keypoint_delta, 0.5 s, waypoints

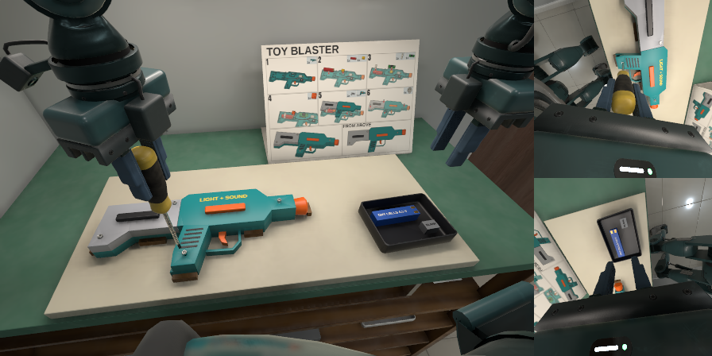R 279 239 317, 0 100 0, 13 0 -99, 30. L -146 223 234, 1 100 0, 32 0 95, 29. Base. Head -19 43. Camera 460, 0 68 73, 100 0 0

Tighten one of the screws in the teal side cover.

R500500500501500500500500500 L505515499492500472508500527 B501500501 E501499
